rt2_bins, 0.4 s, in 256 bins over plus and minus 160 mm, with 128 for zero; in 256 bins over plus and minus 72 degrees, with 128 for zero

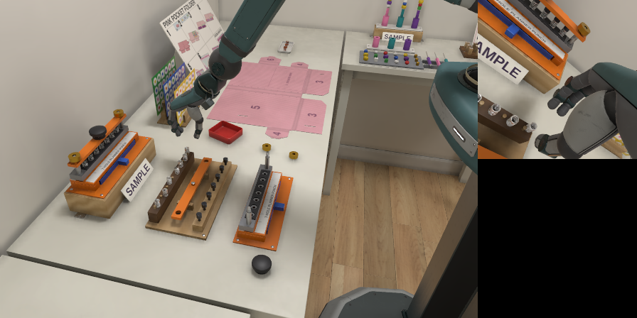R 671 -206 911, -3 -1 -100, 95 -31 -2, 36, tips 15 21 124, 23 72 125, 6 74 125. Base. Camera 469 657 1486, 6 -79 -60, -100 -8 0

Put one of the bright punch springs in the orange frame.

0 132 125 111 129 126 126 170 128 129 128 128 128 128 128 128 128 128 128 128
